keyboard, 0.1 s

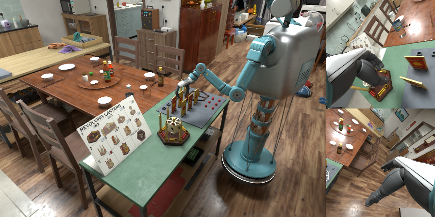R 586 236 1747, 0 100 0, -62 0 78, 96, tips 15 -12 123, 21 106 124, 4 106 125. L 128 710 1230, -4 100 -2, 96 4 26, 32, tips 15 -23 125, 22 -71 125, 4 -71 125. Base. Camera 927, 0 55 83, 100 0 0

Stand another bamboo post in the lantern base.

L> d2 f1 w24 e1
